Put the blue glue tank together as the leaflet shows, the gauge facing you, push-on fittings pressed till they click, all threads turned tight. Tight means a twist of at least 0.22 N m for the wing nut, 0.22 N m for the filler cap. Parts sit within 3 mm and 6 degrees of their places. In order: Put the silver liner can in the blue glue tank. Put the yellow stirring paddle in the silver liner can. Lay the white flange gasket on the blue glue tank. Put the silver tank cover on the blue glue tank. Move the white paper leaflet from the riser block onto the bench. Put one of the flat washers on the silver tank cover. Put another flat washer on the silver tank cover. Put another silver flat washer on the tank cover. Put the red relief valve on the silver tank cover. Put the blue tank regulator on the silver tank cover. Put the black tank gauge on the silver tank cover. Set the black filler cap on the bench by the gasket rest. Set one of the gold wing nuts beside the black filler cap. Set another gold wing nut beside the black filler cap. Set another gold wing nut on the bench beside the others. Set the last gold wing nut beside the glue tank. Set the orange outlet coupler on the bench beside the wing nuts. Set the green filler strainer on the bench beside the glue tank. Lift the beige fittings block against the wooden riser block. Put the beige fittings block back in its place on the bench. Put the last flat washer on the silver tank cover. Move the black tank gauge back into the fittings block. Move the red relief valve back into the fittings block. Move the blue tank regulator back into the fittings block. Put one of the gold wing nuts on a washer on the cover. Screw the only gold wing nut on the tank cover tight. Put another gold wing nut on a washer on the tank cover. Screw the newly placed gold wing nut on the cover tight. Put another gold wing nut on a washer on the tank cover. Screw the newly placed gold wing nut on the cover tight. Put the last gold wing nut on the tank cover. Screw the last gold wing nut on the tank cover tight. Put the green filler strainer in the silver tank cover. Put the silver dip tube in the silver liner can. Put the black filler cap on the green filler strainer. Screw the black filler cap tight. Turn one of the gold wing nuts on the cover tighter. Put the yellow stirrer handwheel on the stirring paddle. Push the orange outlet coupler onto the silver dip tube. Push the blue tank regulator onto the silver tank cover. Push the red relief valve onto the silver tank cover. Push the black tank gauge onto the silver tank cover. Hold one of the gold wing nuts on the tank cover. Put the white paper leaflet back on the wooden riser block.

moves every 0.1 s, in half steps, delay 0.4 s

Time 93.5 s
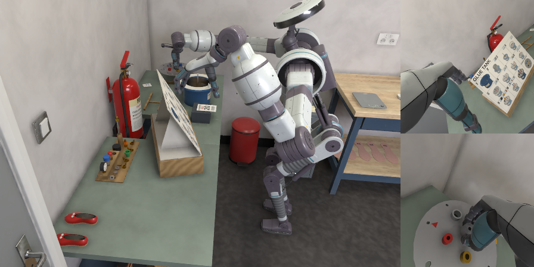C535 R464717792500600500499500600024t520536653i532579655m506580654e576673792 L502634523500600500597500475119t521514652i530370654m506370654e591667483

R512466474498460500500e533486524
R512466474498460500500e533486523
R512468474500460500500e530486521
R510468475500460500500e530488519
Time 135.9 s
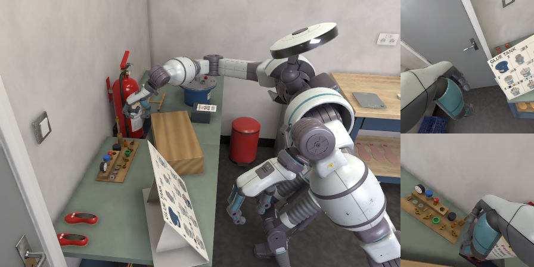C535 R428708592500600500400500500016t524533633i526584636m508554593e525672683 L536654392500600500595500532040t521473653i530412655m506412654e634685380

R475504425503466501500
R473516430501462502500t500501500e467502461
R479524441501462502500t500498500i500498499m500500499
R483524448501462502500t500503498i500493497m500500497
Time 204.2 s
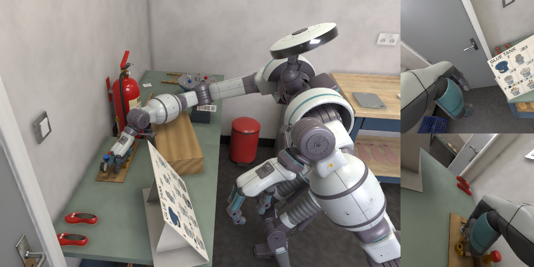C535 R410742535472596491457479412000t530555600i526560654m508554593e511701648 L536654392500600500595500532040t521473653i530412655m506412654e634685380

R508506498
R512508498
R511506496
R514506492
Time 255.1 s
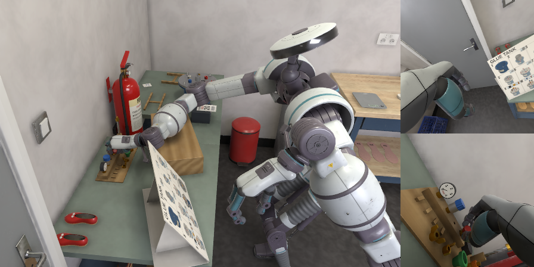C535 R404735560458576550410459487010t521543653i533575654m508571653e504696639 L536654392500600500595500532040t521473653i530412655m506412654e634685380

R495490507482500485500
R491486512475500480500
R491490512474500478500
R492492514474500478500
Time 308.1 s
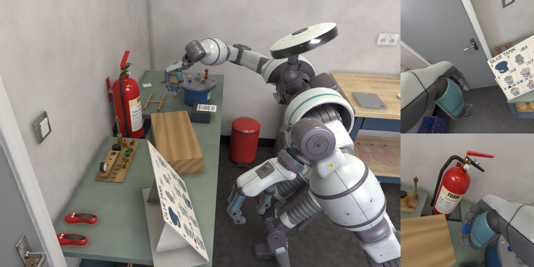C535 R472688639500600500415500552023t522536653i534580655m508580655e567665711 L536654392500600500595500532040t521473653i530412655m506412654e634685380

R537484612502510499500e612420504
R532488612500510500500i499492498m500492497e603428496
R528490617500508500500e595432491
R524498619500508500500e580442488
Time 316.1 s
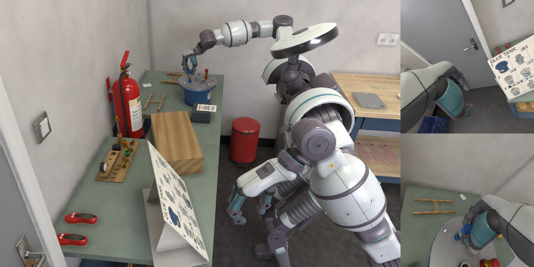C535 R492694712500600500428500570024t521536653i533579654m510580654e624625715 L536654392500600500595500532040t521473653i530412655m506412654e634685380

R499490498
R499490498
hold
R499498498
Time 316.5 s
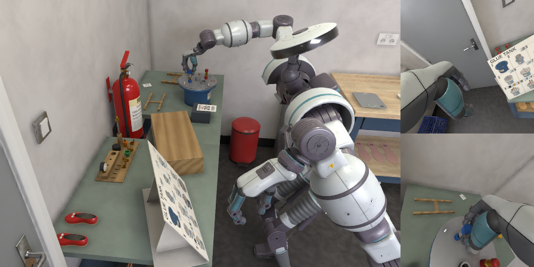C535 R492694712500600500428500570024t521536653i534579654m510579654e624625715 L536654392500600500595500532040t521473653i530412655m506412654e634685380

R497500499
R496504502
R497506504
R499508503
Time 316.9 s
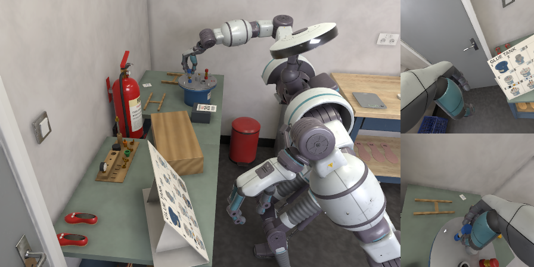C535 R491693712500600500428500570024t521536653i534579654m510580654e624625715 L535654392500600500595500532040t521473653i530412655m506412654e634685380

R501508502
R500508500
R499510498
R499510498t503515496m499494499
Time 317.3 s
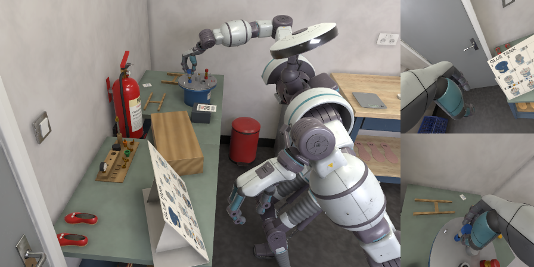C535 R491694712500600500428500570024t521536653i534579654m510580654e624625715 L535654392500600500595500532040t521473653i530412655m506412654e634685380

hold
hold
R502498499
R503490496
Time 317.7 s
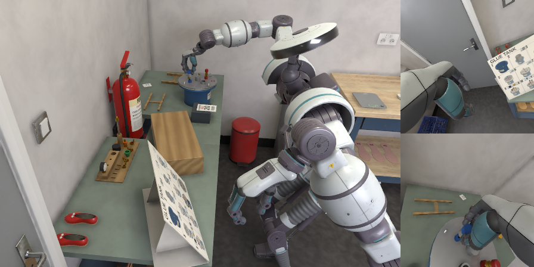C535 R491694712500600500428500570024t521536653i534579654m510580654e623625715 L536654392500600500595500532040t521473653i530412655m506412654e634685380

R503490496
hold
R501498502
R502500504
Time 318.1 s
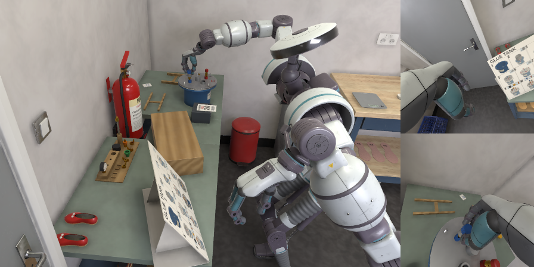C535 R491694712500600500428500570024t522536653i534580654m509579655e624625715 L536654392500600500595500532040t521473653i530412655m506412654e634685380

R500504504
R500508504
R500508504
R499508503
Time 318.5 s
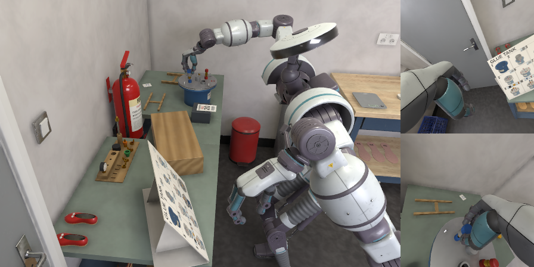C535 R491693712500600500428500570024t523536653i534580654m509579655e624625715 L536654392500600500595500532040t521473653i530412655m506412654e634685380

R500508500t500515496
R500510500
R500510500
hold
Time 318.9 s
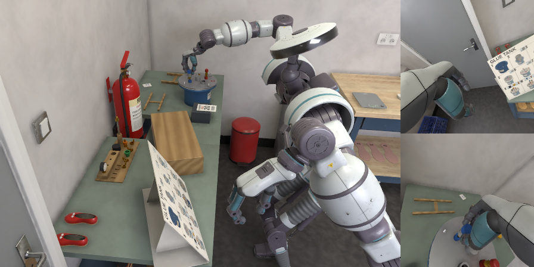C535 R492694713500600500428500570023t523536653i534580654m509579655e624624715 L536654392500600500595500532040t521473653i530412655m506412654e634685380

hold
R500500496
R499490494
R499490494
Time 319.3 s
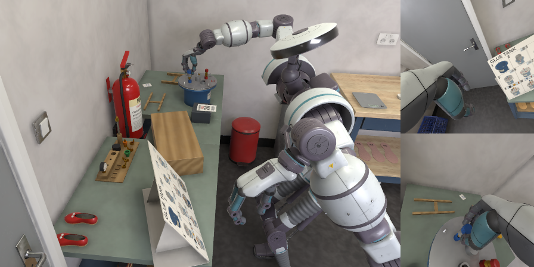C535 R491694713500600500428500570023t522536653i534579654m509579655e624624715 L536654392500600500595500532040t521473653i530412655m506412654e634685380

R499492498
R498498501
R496502500
R496506502
R497508504
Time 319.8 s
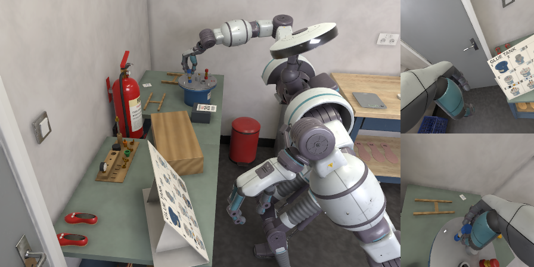C535 R491693712500600500428500570023t522536653i534580654m509579655e624624715 L535654393500600500595500532040t521473653i530412655m506412654e634685380

R497508504
R499506503
R500508500
R499510498
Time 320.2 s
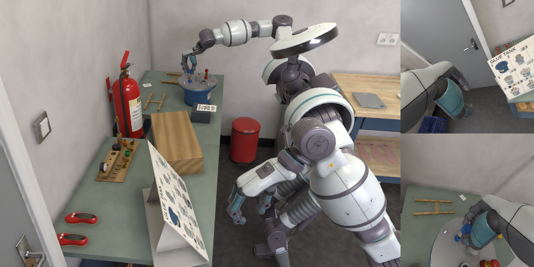C535 R491693712500600500428500570023t522536653i534580654m509579655e623625715 L536654392500600500595500532040t521473653i530412655m506412654e634685380

R499510498
hold
hold
R504500498
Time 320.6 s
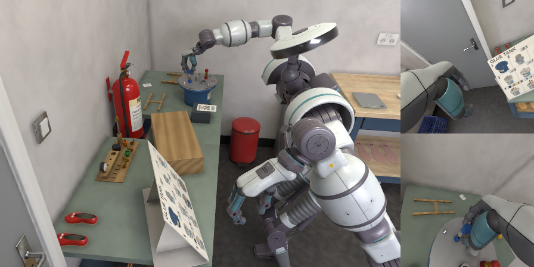C535 R491694713500600500428500570023t522536653i534580654m509579655e623625715 L536654392500600500595500532040t521473653i530412655m506412654e634685380

R506490494
R504490495
hold
R503498501
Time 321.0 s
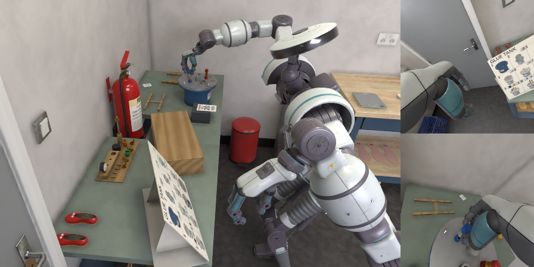C535 R491694712500600500428500570023t522536653i534579654m509579655e623625715 L536654392500600500595500532040t521473653i530412655m506412654e634685380

R505500502
R504504503
R502506504
R500508504
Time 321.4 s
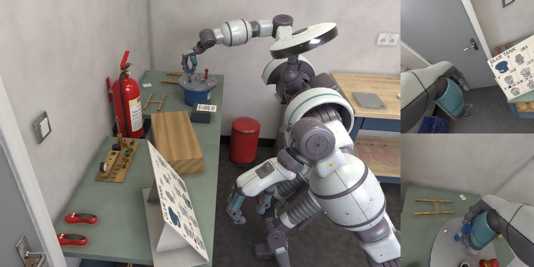C535 R491693712500600500428500570023t522536653i534580654m509579655e624624715 L536654392500600500595500532040t521473653i530412655m506412654e634685380

R499508503
R498508501
R500506500
hold
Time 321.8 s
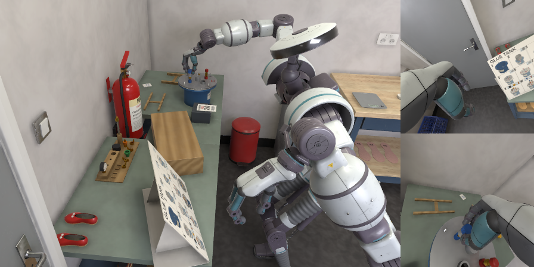C535 R492693712500600500428500570023t522536653i534580654m509579655e625624715 L536654392500600500595500532040t521473653i530412655m506412654e634685380

hold
R500500500e501508502
hold
hold
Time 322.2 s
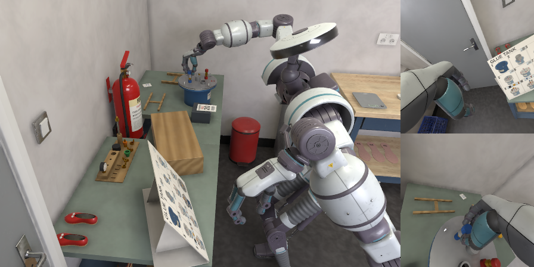C535 R492695712500600500428500570023t522536653i534580654m509580655e624624715 L536654392500600500595500532040t521473653i530412655m506412654e634685380

Rt500511498i499494499m500495498
Rt500504499i500498499m500498499
Rt500499500i500501500m500501500
hold
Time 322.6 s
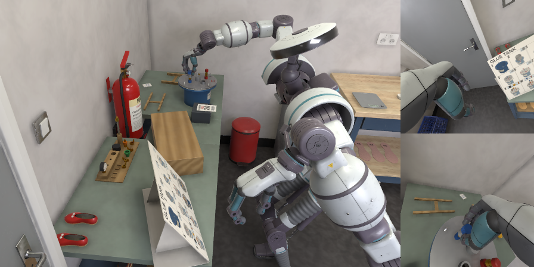C535 R492695712500600500428500570023t522536653i534580654m509580655e624625715 L536654392500600500595500532040t521473653i530412655m506412654e634685380

Ri500501500m500501500
Rt500499500i500501500m500501500
Rt500497500i500503500m500503500
Rt500496500i500504500m500504500
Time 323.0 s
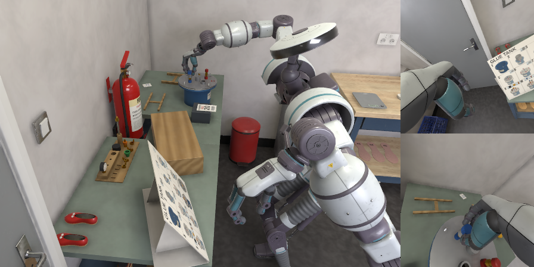C535 R492695712500600500428500570025t522535653i534580654m509580655e624625715 L536654392500600500595500532040t521473653i530412655m506412654e634685380

hold
Rt500499500i500501500m500503500
R500498500m500501499
R499476498
